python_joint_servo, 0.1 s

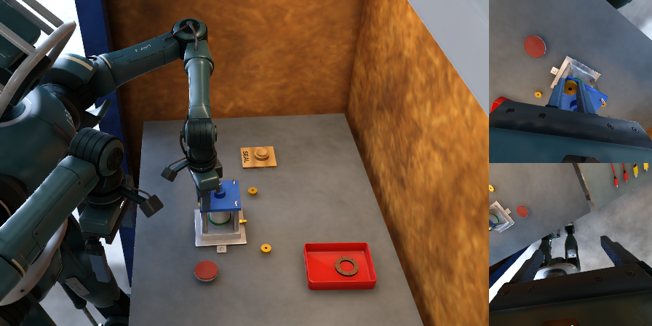R joints 132 53 -95 125 -53 99 -106, 298 -186 366, 0 0 -100, 0 -100 0, 110. L joints 100 47 -108 125 -91 77 108, 360 166 138, 0 0 -100, -53 85 0, 23. Torso joints 446. Base. Camera 610 -769 1105, -12 74 -66, 98 17 2
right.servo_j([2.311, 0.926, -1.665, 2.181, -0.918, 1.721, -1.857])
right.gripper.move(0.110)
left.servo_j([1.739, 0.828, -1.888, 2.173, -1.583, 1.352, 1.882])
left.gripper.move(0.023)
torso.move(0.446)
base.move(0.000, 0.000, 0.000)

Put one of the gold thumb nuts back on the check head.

right.servo_j([2.308, 0.926, -1.667, 2.181, -0.921, 1.720, -1.858])
left.servo_j([1.732, 0.830, -1.891, 2.169, -1.588, 1.342, 1.379])
left.gripper.move(0.000)
